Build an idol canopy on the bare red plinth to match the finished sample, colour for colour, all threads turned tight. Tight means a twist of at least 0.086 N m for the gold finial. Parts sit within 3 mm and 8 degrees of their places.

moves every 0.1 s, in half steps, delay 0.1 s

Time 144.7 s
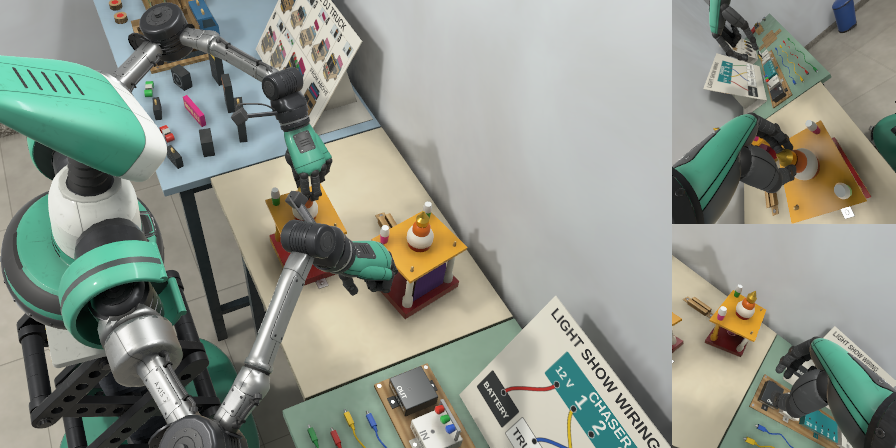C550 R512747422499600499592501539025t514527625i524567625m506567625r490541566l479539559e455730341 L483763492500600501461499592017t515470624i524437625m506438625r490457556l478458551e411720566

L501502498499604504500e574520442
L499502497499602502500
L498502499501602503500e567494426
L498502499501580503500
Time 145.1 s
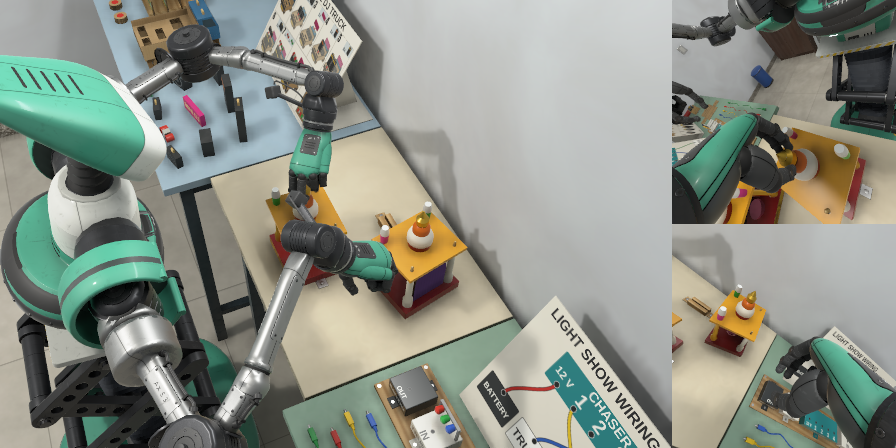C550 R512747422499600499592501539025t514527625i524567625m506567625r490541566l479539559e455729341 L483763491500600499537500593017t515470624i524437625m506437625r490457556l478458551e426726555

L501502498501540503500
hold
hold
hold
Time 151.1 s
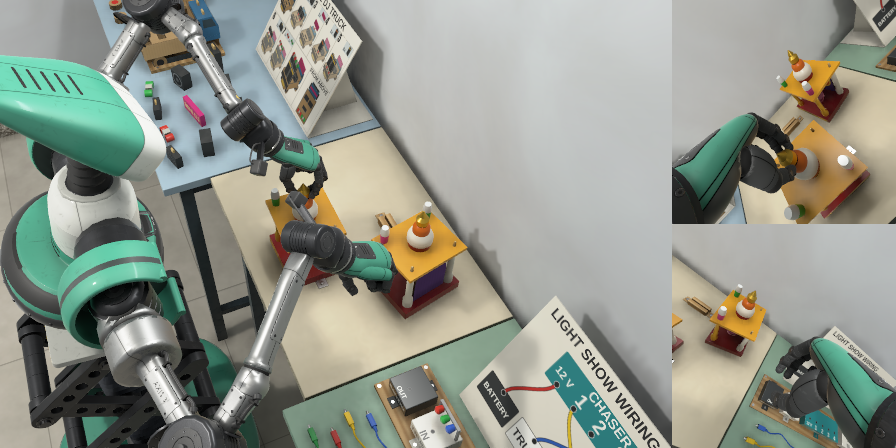C550 R512747422499600499592501539025t514527625i524567625m506567625r490541566l479539559e455729341 L483763491499600500400499493017t515470624i524438626m506438625r491459557l479460552e408696557

L501502503497590501500
L502502501499590502500t503482495r500499499l500499499
L502502501499592502500e524590523
L501502503497596501500
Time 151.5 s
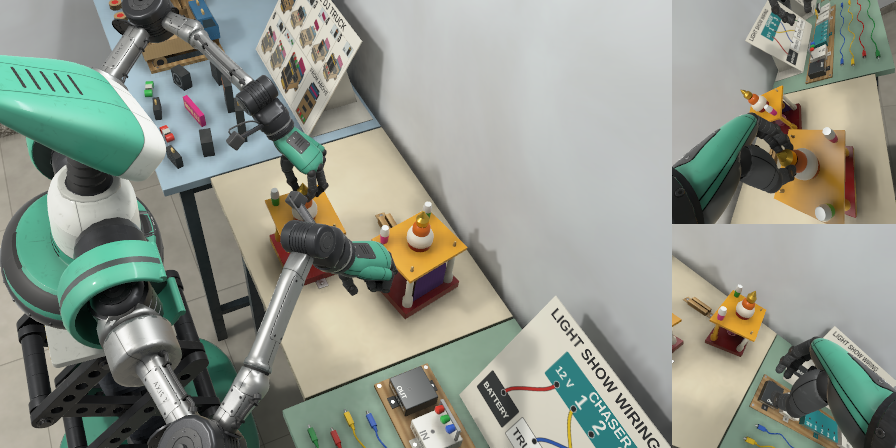C550 R512747422499600499592501539025t514527625i524567625m506567625r490541566l479539559e455729341 L483763491500600500419500559017t515470624i524438626m506438625r490458557l478459552e405708566

L501502504497600503500
L500502500499602502500
L499502497499602502500
L499502497499604502500e574518442
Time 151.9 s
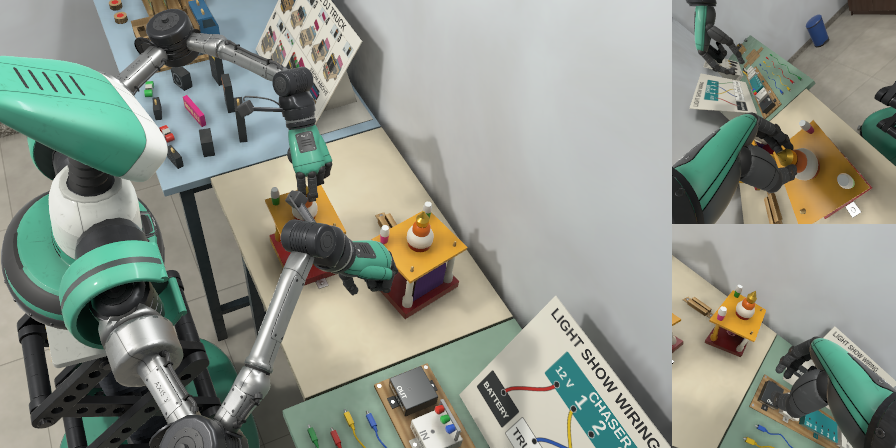C550 R512747422499600499592501539025t514527625i524567625m506567625r490541566l479539559e455730341 L483763492500600500480500598017t515470624i524437626m506438624r490458556l478458551e414723564

L501502498501604503500
L501502498501602503500e570492423
L498502499501580503500
L498502499501538503500
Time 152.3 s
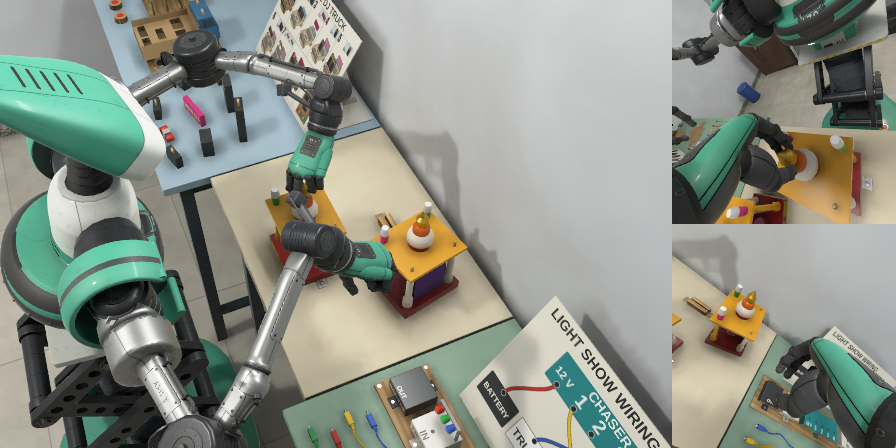C550 R512747422499600499592501539025t514527625i524567625m506567625r490541566l479539559e455729341 L483763491500600499554501584017t515470624i524437626m506438624r490458556l478458551e429725551

L498500499501510503500
Lt501482494i498511496m500505498r500499500
hold
hold
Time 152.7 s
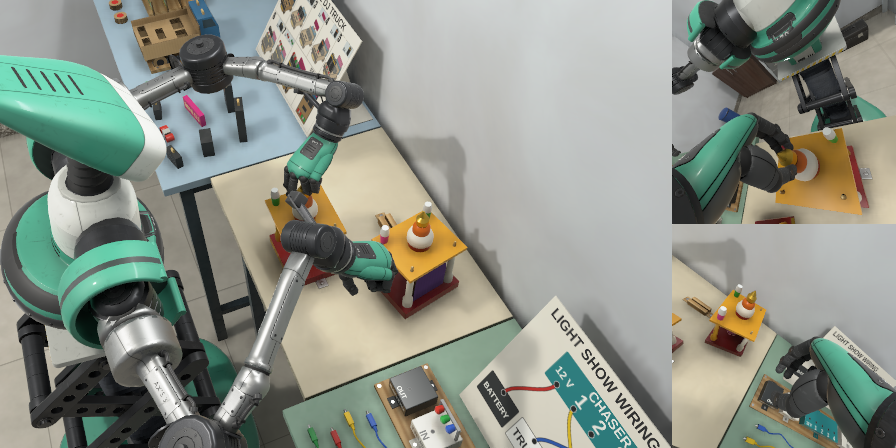C550 R512747422499600499592501539025t514527625i524567625m506567625r490541566l479539559e455729341 L483763491499600499568501574017t515470624i524437626m506438624r490458556l478458551e432725547

hold
L500502500
hold
hold
Lt502486496i499508497m500505498
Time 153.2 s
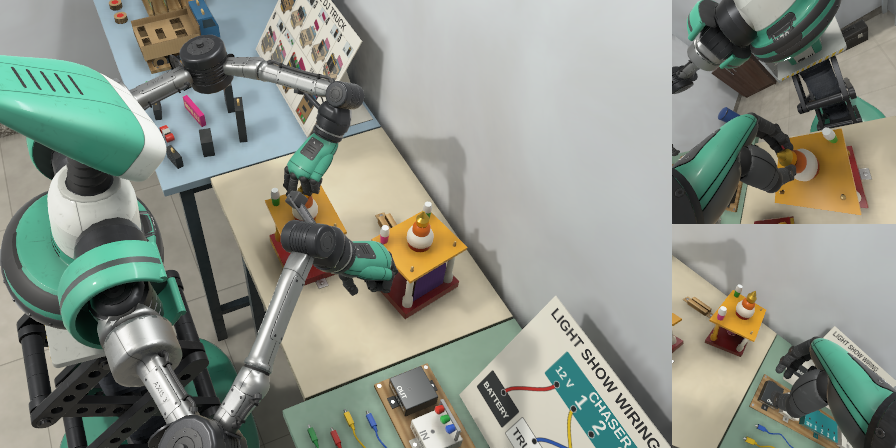C550 R512747422499600499592501539025t514527625i524567625m506567625r490541566l479539559e455729341 L483763491499600499568501574017t514470624i524438625m506438625r490457556l478458551e432725547

L500500500500498500500t501495499i500503499m500502499
L499500502500496500500t500501500i500499500m500499500
L499500502500492500500t500501500m500499500
L500498500500482500500t500502500i499498500m500498500
L500498500500466500500t500502500i500498500m500498500
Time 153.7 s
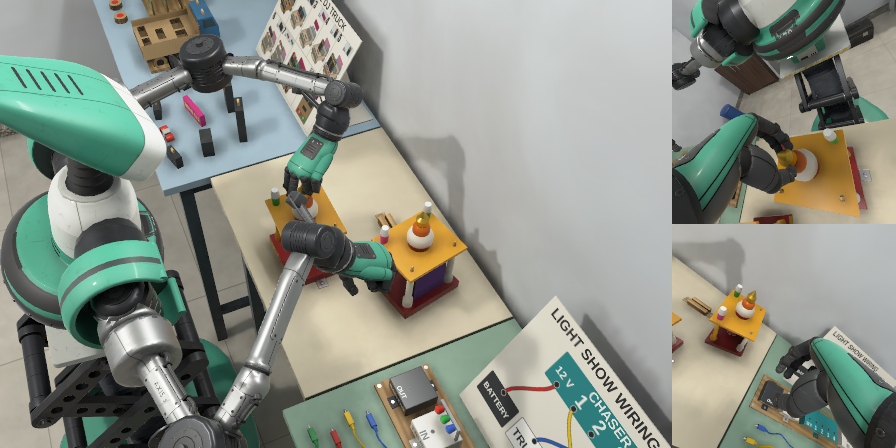C550 R512747422499600499592501539025t514527625i524567625m506567625r490541566l479539559e455729341 L483763491499600499564501577021t514472624i524436626m506436625r490457556l478458551e432725547

L497498501500434500500t500504500i500494500m500495500r500501501l500501501e457492550
L497498501500404500500i500495500r500500503
L499496502500392500500t501502500i500497500r500501504l501502505e425482567
L499498502500390500500r500503505l500501503
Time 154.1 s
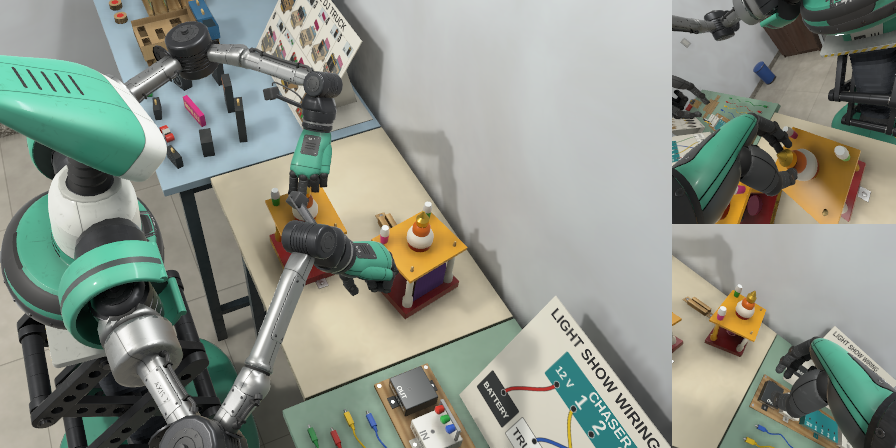C550 R512747422499600499592501539025t514527625i524567625m506567625r490541566l479539559e455729341 L483763491498600500513500599029t514476624i524431626m506432625r490458558l478459552e423724557

L498496499499392497500r500502506l501501506
L499498497499396497500e439452529
L500498500499402497500r500499503l501501504
L500498500501406498500r500500502l500500502
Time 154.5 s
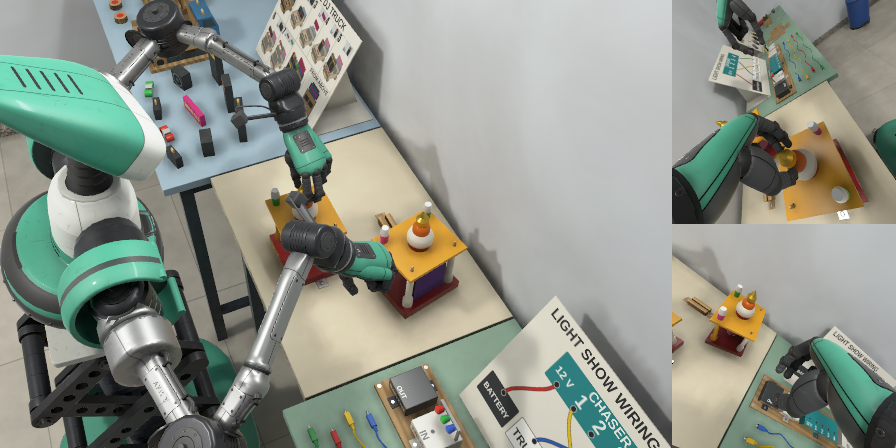C550 R512747422499600499592501539025t514527625i524567625m506567625r490541566l479539559e455729341 L483763491498600500438499579030t515476624i524431626m506431625r490460564l479460558e409717566

L498498499500408500500
L499498497501410498500l500500501e501440473
L500498500503408499500
L502498501502400501500
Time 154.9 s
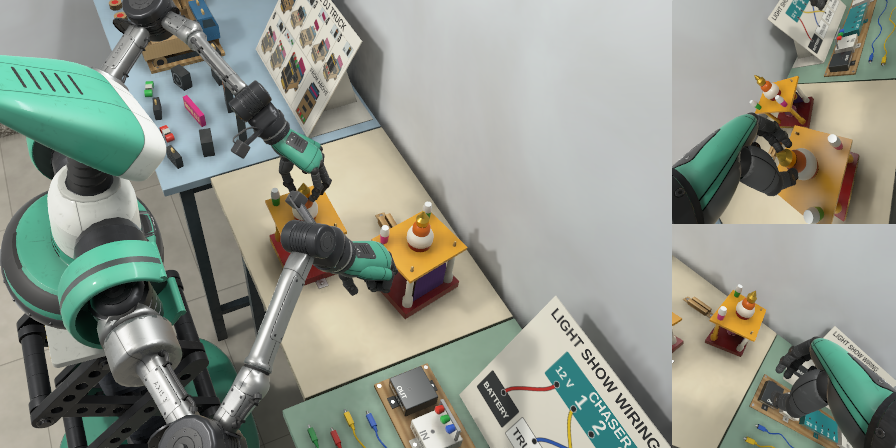C550 R512747422499600499592501539025t514527625i524567625m506567625r490541566l479539559e455729341 L483763491499600499402499522030t515476624i524431626m506431625r490460566l479461560e405705564

L503498499503390499500e549440428
L503498499503388499500
L500498500503388499500e562462405
L500500500504388501500
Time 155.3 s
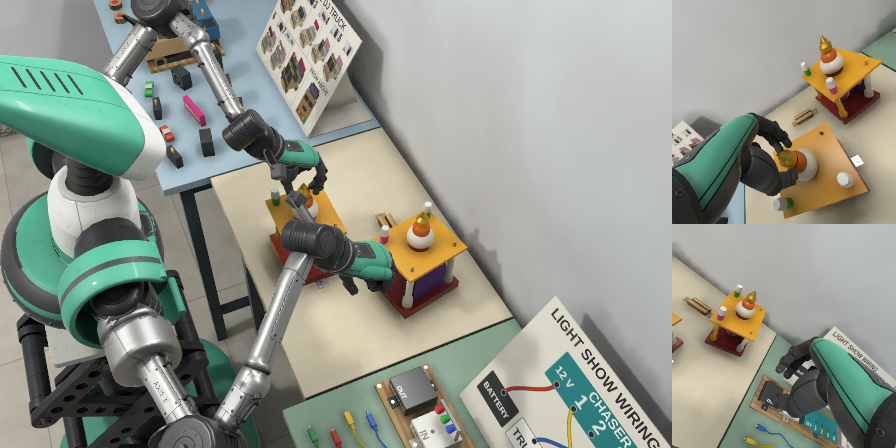C550 R512747422499600499592501539025t514527625i524567625m506567625r490541566l479539559e455729341 L483763491499600497417498444030t515476624i524431626m506431625r490460566l479461560e415694550

L500498500504386501500e558492410
L501500498502386501500
L500500500502388501500e546512425
L498500499501388503500e533504425
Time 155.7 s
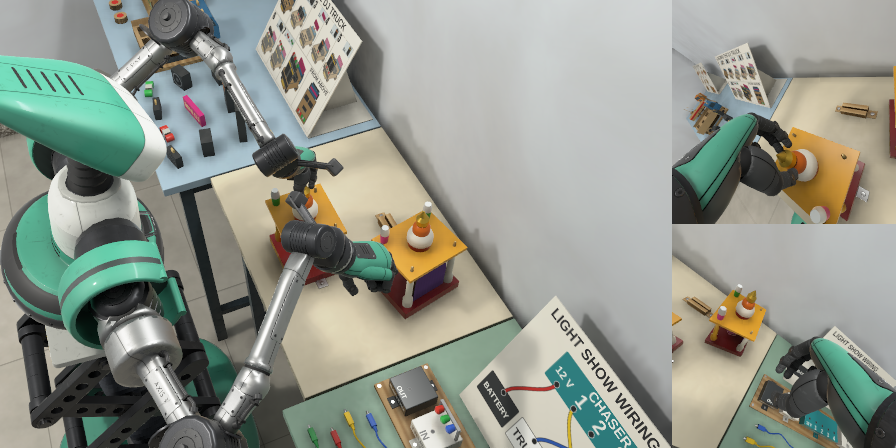C550 R512747422499600499592501539025t514527625i524567625m506567625r490541566l479539559e455729341 L483763491500600498488498401030t515476624i524431626m506431625r490460566l479461560e427692532

L498498499501390503500
L501496498501406503500
L498500499501422503500e509500457
L497502501499430502500e487458419
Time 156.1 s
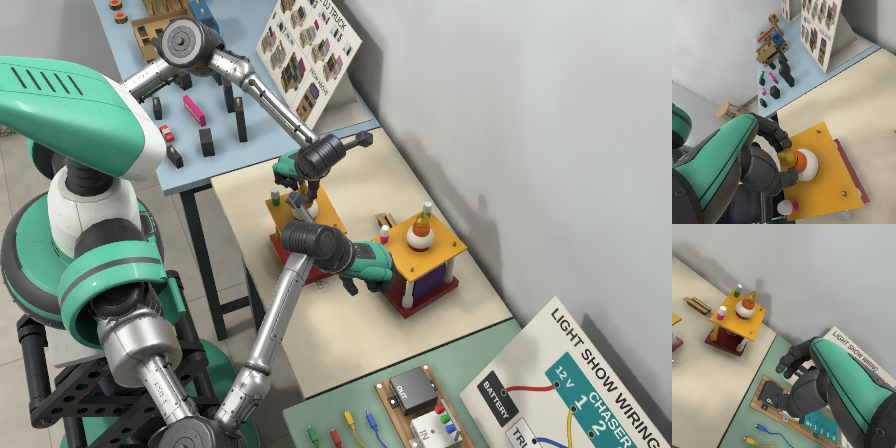C550 R512747422499600499592501539025t514527625i524567625m506567625r490541566l479539559e455729341 L483763491499600499560500420030t515476624i524431626m506431625r490460566l479461560e434695520

L500496500501452498500e481460427
L501494498499480497500
hold
hold
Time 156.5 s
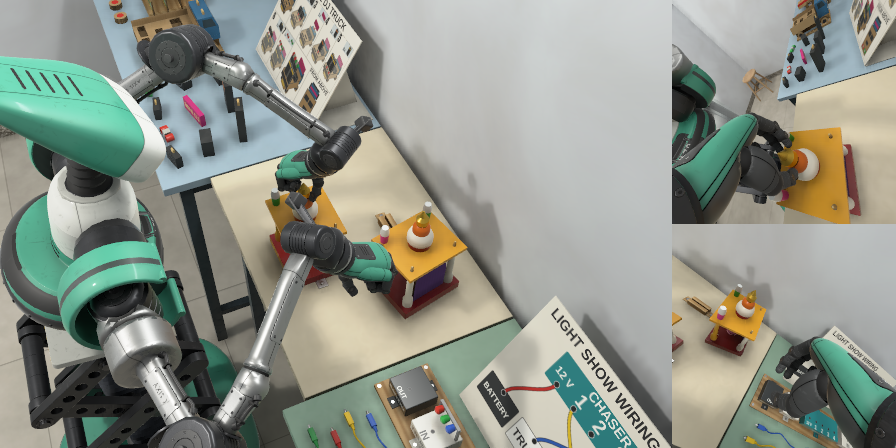C550 R512747422499600499592501539025t514527625i524567625m506567625r490541566l479539559e455729341 L483763491500600500580500441030t515476624i524431626m506431625r490460566l479461560e432689508

hold
hold
hold
L498498499
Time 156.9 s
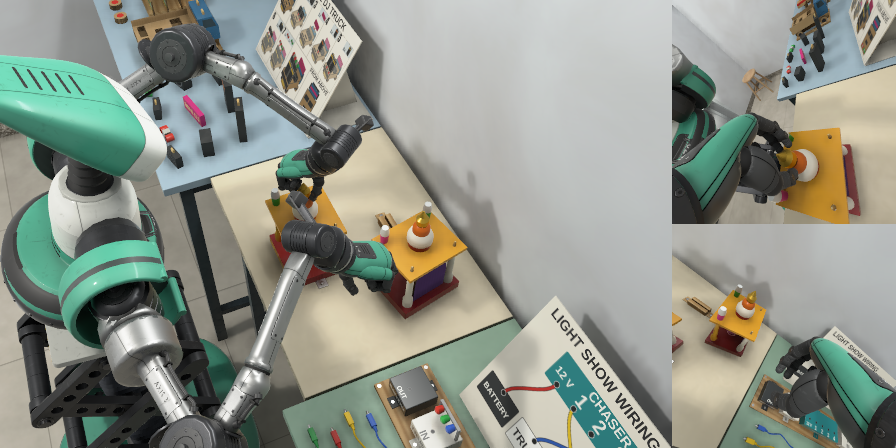C550 R512747422499600499592501539025t514527625i524567625m506567625r490541566l479539559e455729341 L483763491500600499580500440030t515476624i524431626m506431625r490460566l479461560e431689508

hold
hold
L502498501502502501500t500499500i500502500
L502498501502504501500t500495500i500506500m500504501
L500500500500508500500
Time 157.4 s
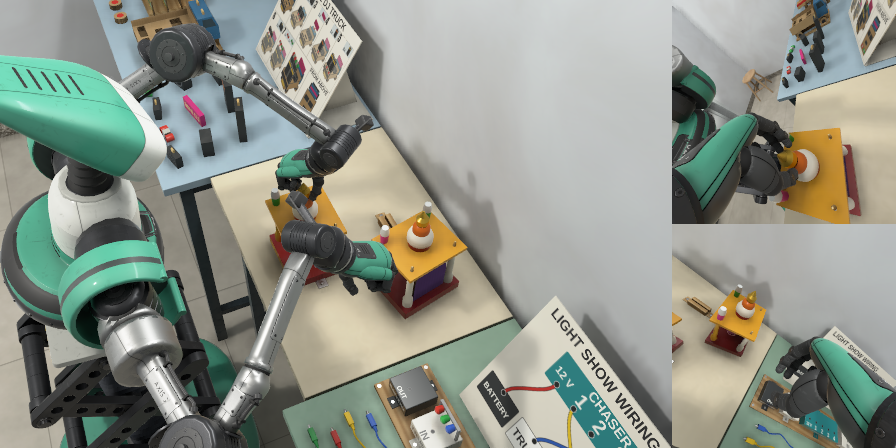C550 R512747422499600499592501539025t514527625i524567625m506567625r490541566l479539559e455729341 L483762491499600500580500440029t515476624i524431626m506431625r490460566l479461560e432689508

L500500500500510500500t500495500i500506500m500504500e500502513
L500500500500518500500t500496500i500506500m500506500e501504520
L498502499500532500500t500501500i499502500m500506500e499504525
L498504499500562500500t500499499i499502499m500501499e498508546
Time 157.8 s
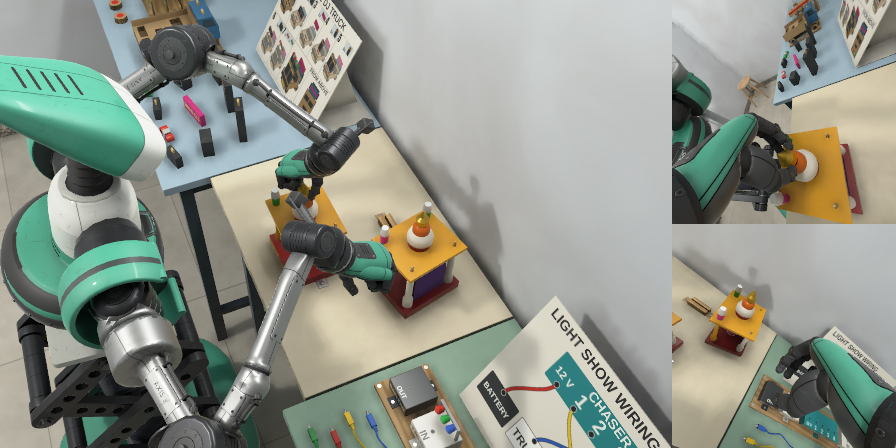C550 R512747422499600499592501539025t514527625i524567625m506567625r490541566l479539559e455729341 L483762491499600500574501433020t515472625i524437626m506436626r490460566l479461560e432690510

L500504500500588500500t500491497i499504498m500502498r500500499l500500499e496510560
L500502500498598499500t501482495i499508497m500503497r500500497l500500497
L500500500500602500500t501480494i499510497m500507497l501500497
L498498499500602500500r500500497
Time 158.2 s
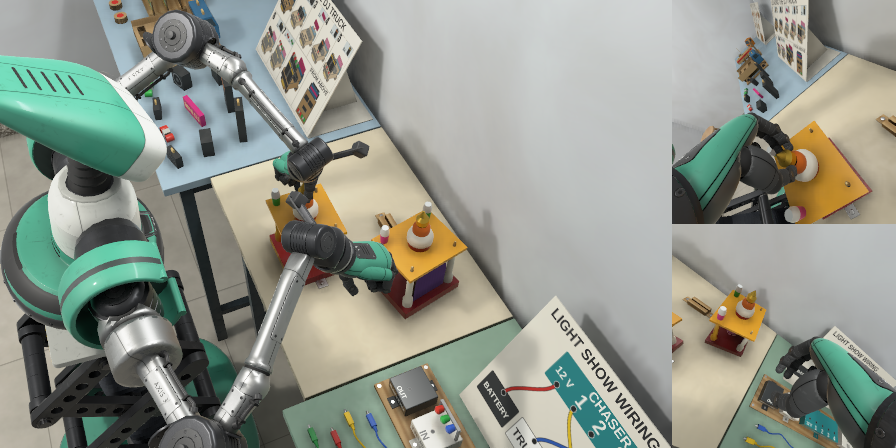C550 R512747422499600499592501539025t514527625i524567625m506567625r490541566l479539559e455729341 L483763491499600499524499403018t515471624i524438625m506437625r490460565l479461559e430690521

L498500499500600500500i498510497r500500497l501499497
L500500500500600500500
L499500502500602500500r500500497
L499500502498602499500r500500497l500500498
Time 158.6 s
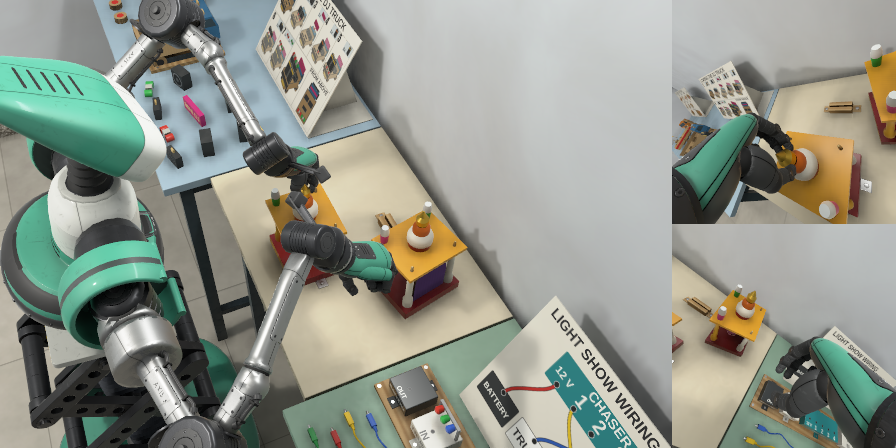C550 R512747422499600499592501539025t514527625i524567625m506567625r490541566l479539559e455729341 L483763491499600500449499414017t515470624i524438625m506437625r490460561l479460555e422688534

L499500502498600499500e446524585
L499500502500600500500
L497500501500600500500t502482495r499499498l500499498e450544575
L499500502497598501500
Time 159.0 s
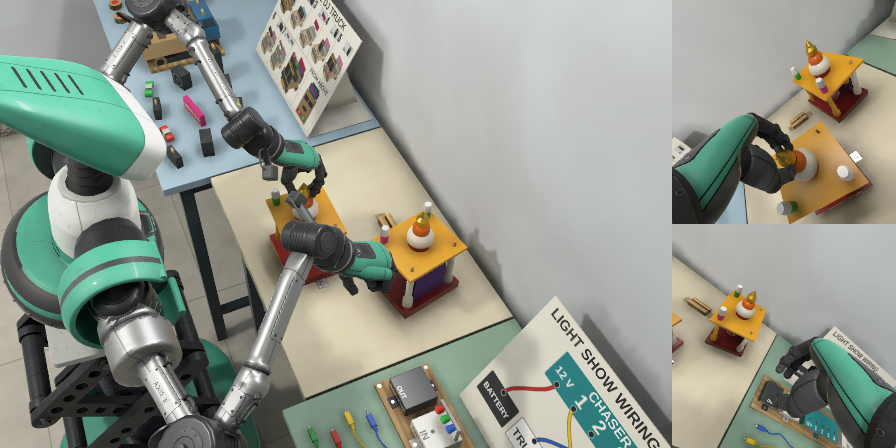C550 R512747422499600499592501539025t514527625i524567625m506567625r490541566l479539559e455729341 L483763491499600500403499474017t515470624i524438625m506437625r491460558l479460553e411693553

L501500503497594501500
L501500503497590501500e482552538
L502500501497588501500r500498499l500499499e497562531
L502500501497590501500e523594525
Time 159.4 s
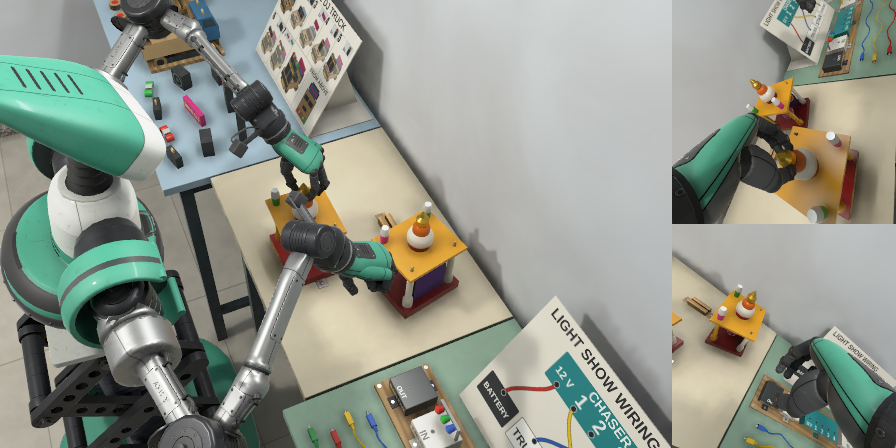C550 R512747422499600499592501539025t514527625i524567625m506567625r490541566l479539559e455729341 L483763491499600500410499545017t515470624i524438625m506437625r490459557l479459552e404704564

L501500503499596502500
L501502503499600502500
L502500501497602503500
L501500498499604504500
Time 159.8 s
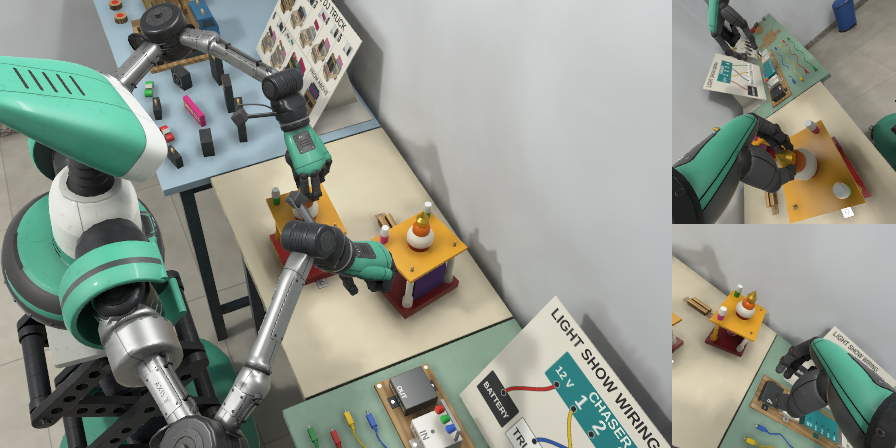C550 R512747422499600499592501539025t514527625i524567625m506567625r490541566l479539559e455730341 L483763492500600501461499592017t515470624i524438625m506437625r490457556l478458551e411721566

L499502497499604502500e574518442
L499502497499602502500
L499502497501602503500e567496426
L499502497501580504500
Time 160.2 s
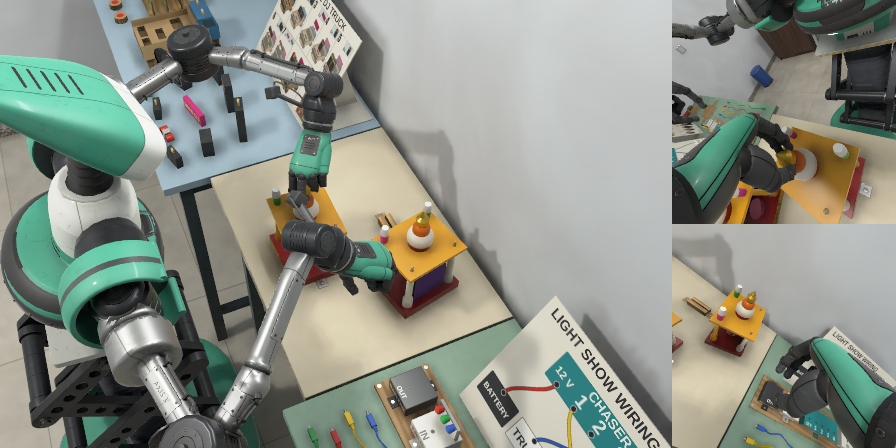C550 R512747422499600499592501539025t514527625i524567625m506567625r490541566l479539559e455729341 L483763492501600500537500593017t515470624i524438625m506437625r490457556l478458551e426726555

L501500498501538503500
L498500499501510503500
L497500501
hold
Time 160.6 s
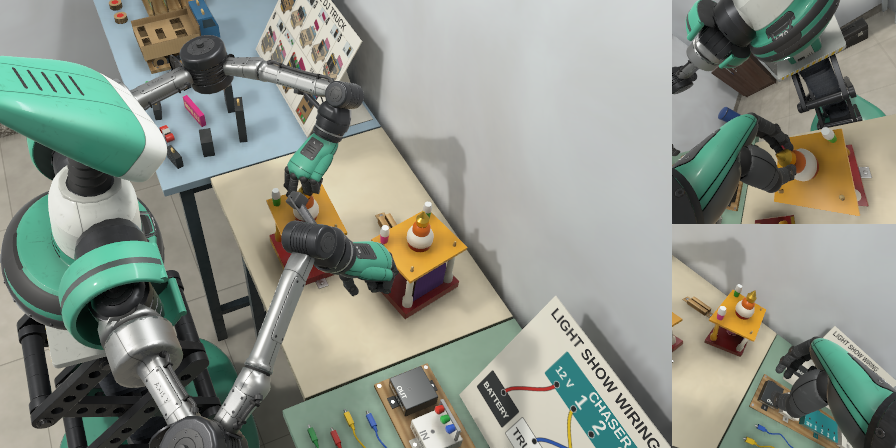C550 R512747422499600499592501539025t514527625i524567625m506567625r490541566l479539559e455729341 L483763491500600499568501574017t515470624i524438625m506437625r490457556l478458551e432725547

hold
Lt503484495i498509497m500506498
L498500499500498500500t501493498i499504499m500503499
L498498499500494500500t500501500i500499500m500499500
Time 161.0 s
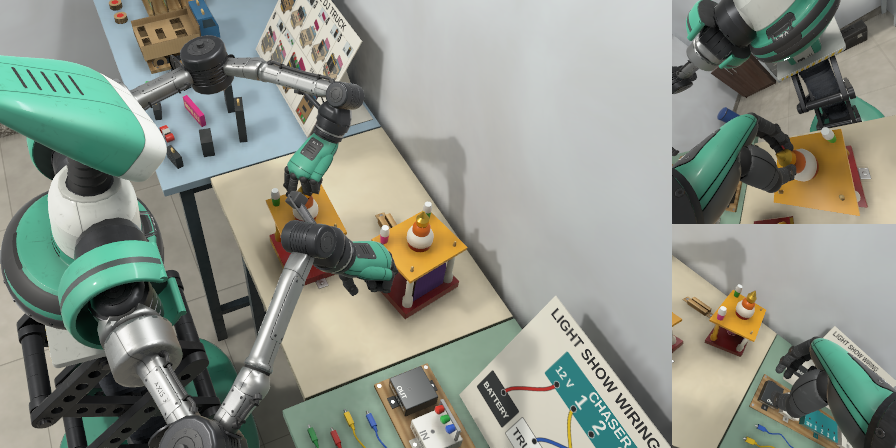C550 R512747422499600499592501539025t514527625i524567625m506567625r490541566l479539559e455729341 L483763491499600500568501574017t515470624i524438625m506437625r490457556l478458551e432725547

L500498500500492500500
L500498500500484500500t500501500i500498500m500498500e492492510
L500498500500468500500t500502500i500498500m500498500
L499496502501434498500t500503500i500496500m500496500
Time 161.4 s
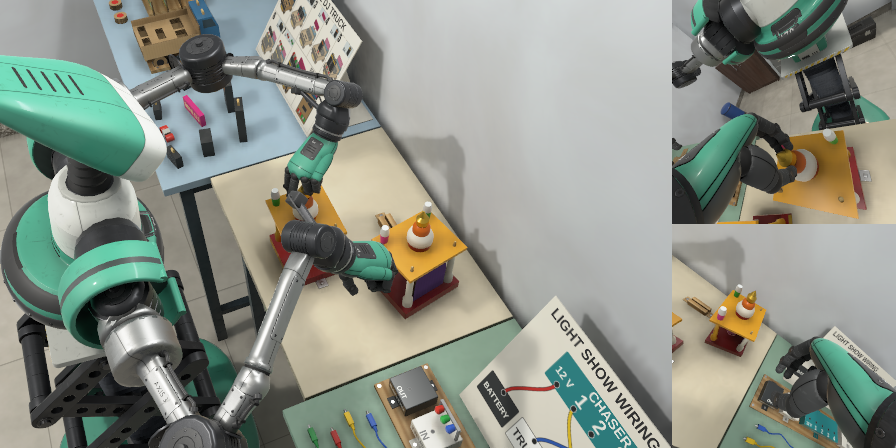C550 R512747422499600499592501539025t514527625i524567625m506567625r490541566l479539559e455729341 L483763491499600500562501578021t514472624i524436626m506435625r490457556l478458551e431725548

L499496502501404498500t500504500i500495500r500500503l500502504e435492568
L497496501498390499500m500497500r500501504l500501503
L497498501498388499500t501501500r500502507l501502506e422474559
L500498500498392499500r500501504l500500503
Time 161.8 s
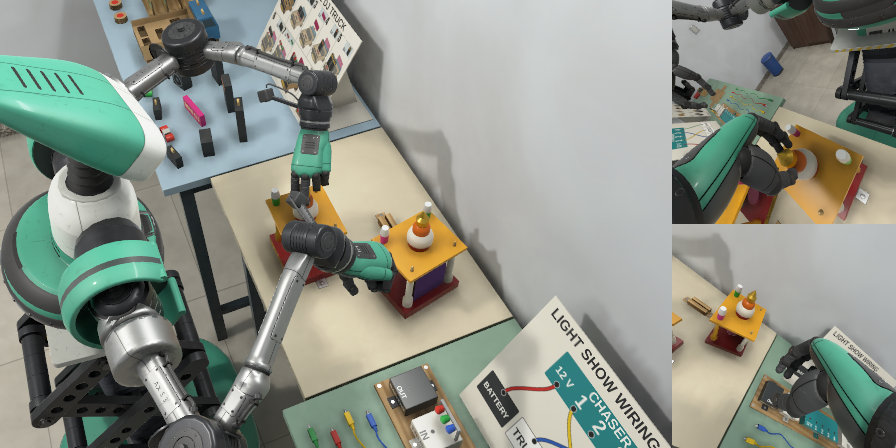C550 R512747422499600499592501539025t514527625i524567625m506567625r490541566l479539559e455729341 L483763492499600501503499600029t514476624i524431626m506432625r490458558l478459553e419723560

L501498498499396497500r500500504l500500503e439450527
L499498497499402497500r500500502l500500502
L498496499501408498500r500500502
L498500499500410500500r500500502
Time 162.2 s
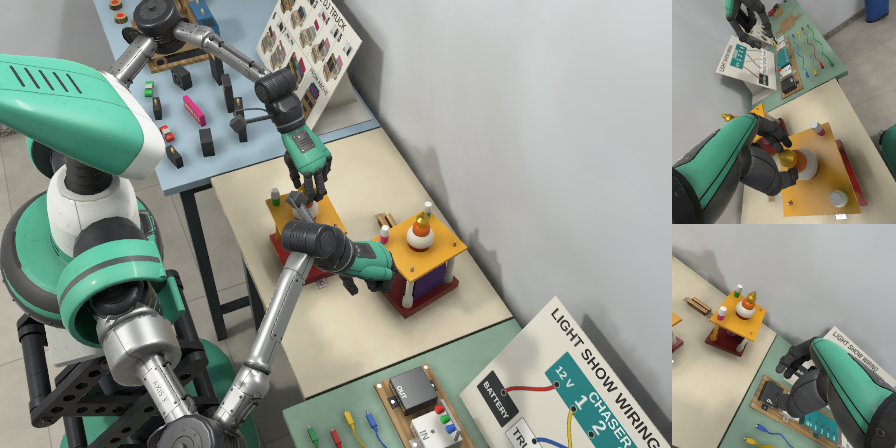C550 R512747422499600499592501539025t514527625i524567625m506567625r490541566l479539559e455729341 L483763491499600500432499573030t515476624i524430626m506431625r490459564l478460557e406713567

L500498500501408498500r500500502l501500501e502440471
L500498500501406498500
L500498500503400499500r500501501l500501501
L503498499503392499500l500501501e550440425
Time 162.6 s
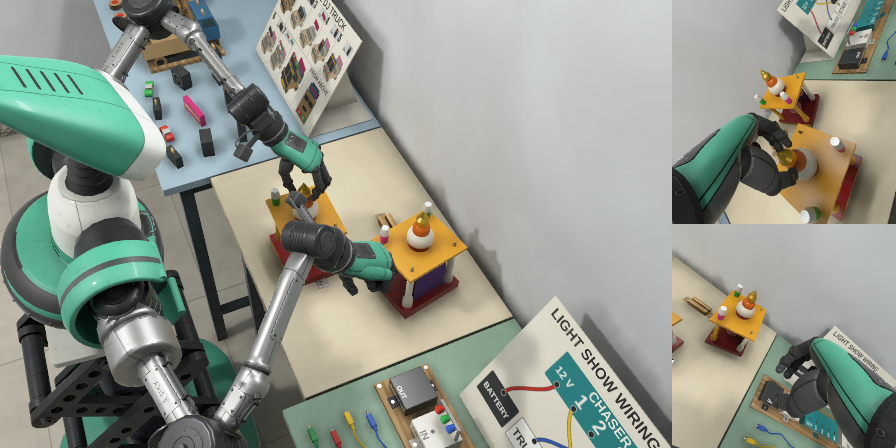C550 R512747422499600499592501539025t514527625i524567625m506567625r490541566l479539559e455729341 L483763491499600499401499513030t515476624i524430626m506431625r490459566l479460559e406702562

L503498499503388499500
L500498500502386501500
L500498500502386501500e562478403
L500500500504388501500
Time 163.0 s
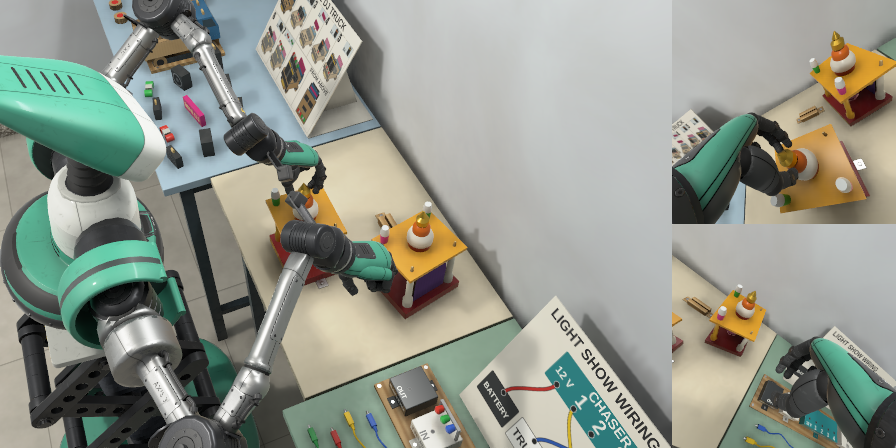C550 R512747422499600499592501539025t514527625i524567625m506567625r490541566l479539559e455729341 L483763491499600498424498435030t515476624i524430626m506431625r490460566l478461560e418692545

L500498500504388501500e551502416
L498500499502388501500
L498500499502388501500e536510428
L501500498501390503500
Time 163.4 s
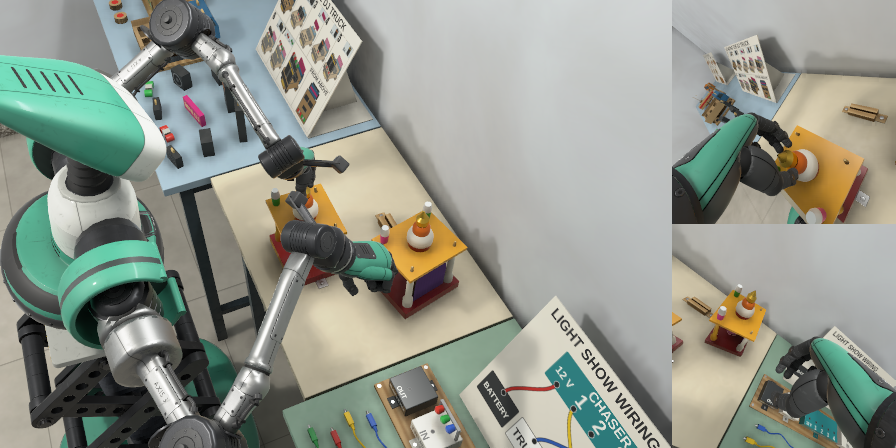C550 R512747422499600499592501539025t514527625i524567625m506567625r490541566l479539559e455729341 L483763491500600499498499400030t515476624i524430626m506431625r490460566l479461560e429692528

L501496498500404500500
L498500499499422502500e509498457
L497502501501432503500e485458416
L500496500500452500500e483460424
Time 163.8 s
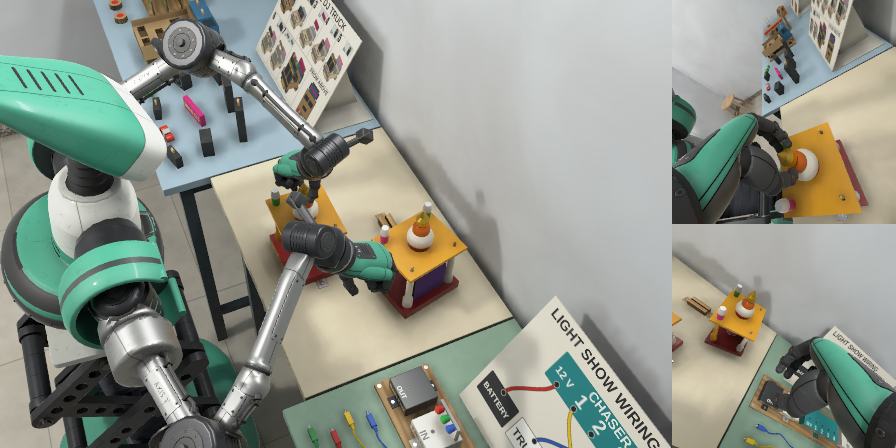C550 R512747422499600499592501539025t514527625i524567625m506567625r490541566l479539559e455729341 L483763491499600500565500424030t515476624i524430626m506431625r490460566l479461560e434694517

L501494498499480497500
hold
hold
hold
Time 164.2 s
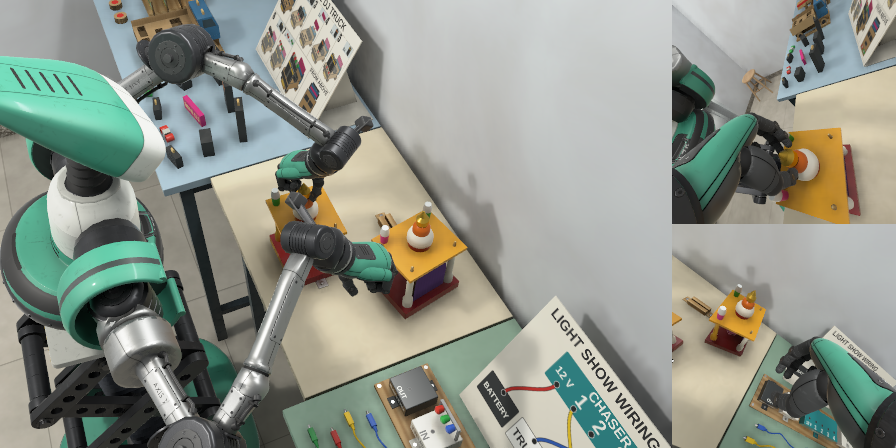C550 R512747422499600499592501539025t514527625i524567625m506567625r490541566l479539559e455729341 L483763491500600500580500440030t515476624i524430626m506431625r490460566l479461560e431689508

hold
L499498497500502500500t500496500i499505500m500503500
L500498500500504500500t500495500i499506500m500504500
L500500500500506500500i500506500m500504500e503504510
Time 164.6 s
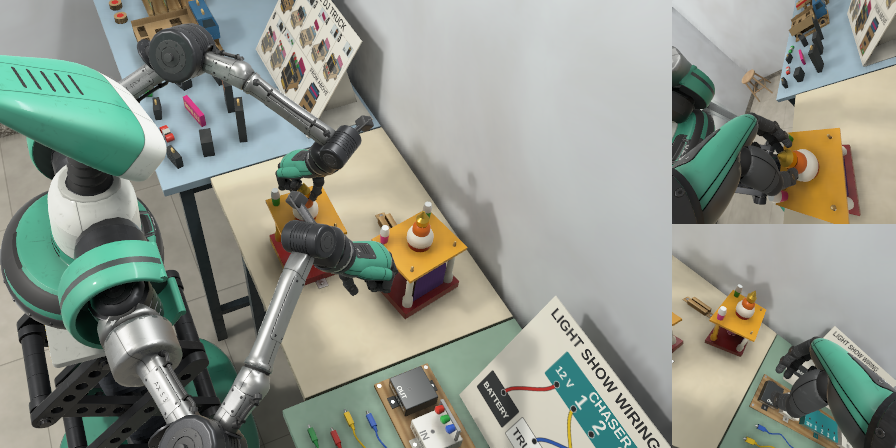C550 R512747422499600499592501539025t514527625i524567625m506567625r490541566l479539559e455729341 L483763491500600500580500439029t515475624i524431626m506431625r490460566l479461560e431689508

L500500500500510500500t500496500i500506500m500504500e503506514
L500502500500518500500t500501500i500501499m500504500e501504515
L498504499500532500500m500505500e501504522
L498502499499562502500t500496499i499504499m500501500e501510545
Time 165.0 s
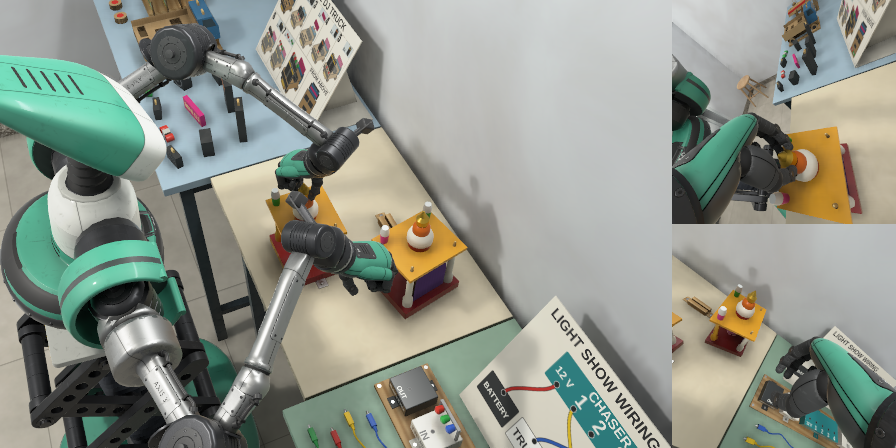C550 R512747422499600499592501539025t514527625i524567625m506567625r490541566l479539559e455729341 L483763491500600500574500433020t515472625i524437626m506436625r490460566l479461560e432690510

L500502500500588500500t500488497i499507499m500502499r500500497l500499498e496510560
L502502501501598498500t501481495i499511498m500503498l501500497
L500500500500600500500t502480494i499512497m500506497r500500497
L498500499500602500500i498512496r500500497l501499497
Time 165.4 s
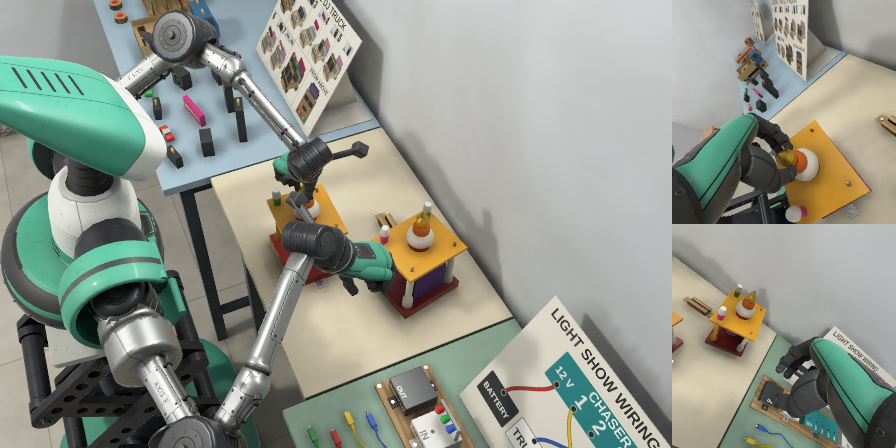C550 R512747422499600499592501539025t514527625i524567625m506567625r490541566l479539559e455729341 L483763491500600499524499403018t514471624i524437626m506438625r490460564l478461558e430690521

L500500500500602500500i498513496r500500497l501499498
L500500500500600500500r500500497l501500498
L499500502500600500500r500500497l500500498
L499500502500602500500
